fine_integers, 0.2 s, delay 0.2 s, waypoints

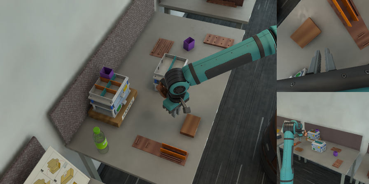R 551 673 767, 0 0 -100, 11 99 0, 12. Camera 94 1246 1860, 48 -39 -78, -70 -71 -8
55129,67291,76732,-1777,-31333,40,1194

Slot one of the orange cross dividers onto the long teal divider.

46149,76114,70741,5483,-30910,-5,1194
